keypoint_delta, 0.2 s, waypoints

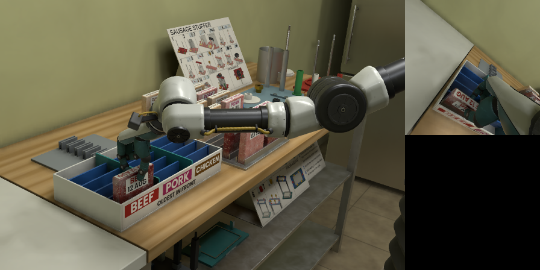R -121 525 1013, 0 100 -1, -80 1 60, 13, tips 15 27 124, 16 66 125, 7 45 62, -10 43 56, -22 42 50. Base. Camera 638, 2 39 92, 100 -6 0

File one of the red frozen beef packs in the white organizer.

R500474503505500496494500504t500494500i500506500m500499506r500499503l500499503 B500500500
